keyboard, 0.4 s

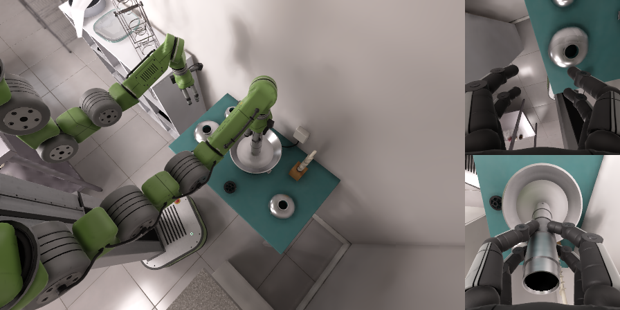R 63 783 390, 0 100 0, 60 0 80, 9, tips 21 -11 143, 18 14 145, -18 16 145, -18 -18 145. L -228 830 614, 0 100 0, 47 0 -88, 68, tips 18 42 147, 18 -42 147, -18 -42 147, -18 42 147. Base. Camera 1065, -4 93 36, 100 4 0

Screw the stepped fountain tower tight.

R> e29 z21 thumb 2 -38 18 index 0 51 28 middle 0 50 29 ring 0 -50 28
